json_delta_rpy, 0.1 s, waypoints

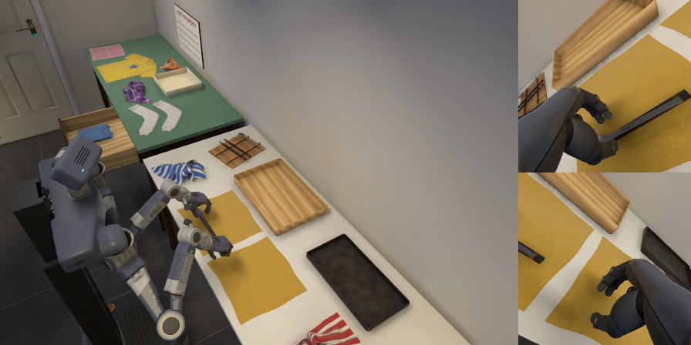R 438 -240 890, 0 0 -100, 100 1 0, 33, tips 15 23 125, 24 71 126, 7 71 125, -10 40 66, -21 39 59. L 470 27 871, 1 1 -100, -100 -4 -1, 33, tips 14 -23 125, 23 -71 126, 6 -71 126, -10 -40 65, -21 -39 59. Base. Camera 112 -1120 2159, 38 65 -66, 87 -50 0

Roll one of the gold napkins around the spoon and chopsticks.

{"right": {"position": {"x": -6.7, "y": 34.5, "z": -7.7}, "rotation": {"roll": -0.4, "pitch": 0.0, "yaw": -0.4}, "grip": 0.37, "thumb": {"thumb_x": 0.1, "thumb_y": -1.0, "thumb_z": 0.0}, "index": {"index_x": 0.0, "index_y": 0.8, "index_z": 0.0}, "middle": {"middle_x": 0.0, "middle_y": 0.8, "middle_z": 0.0}, "ring": {"ring_x": -0.1, "ring_y": 0.1, "ring_z": -0.8}, "little": {"little_x": -0.6, "little_y": 0.0, "little_z": -0.5}}, "left": {"position": {"x": -13.2, "y": 23.0, "z": -3.9}, "rotation": {"roll": -0.1, "pitch": 0.2, "yaw": 1.5}, "grip": 0.36, "thumb": {"thumb_x": 0.1, "thumb_y": 0.9, "thumb_z": 0.0}, "index": {"index_x": 0.0, "index_y": -0.8, "index_z": 0.0}, "middle": {"middle_x": 0.0, "middle_y": -1.0, "middle_z": 0.0}, "ring": {"ring_x": 0.0, "ring_y": 0.0, "ring_z": 0.2}, "little": {"little_x": 0.4, "little_y": 0.0, "little_z": 0.0}}, "base": {"forward": -0.2, "left": -0.2, "turn_left": 0.0}}
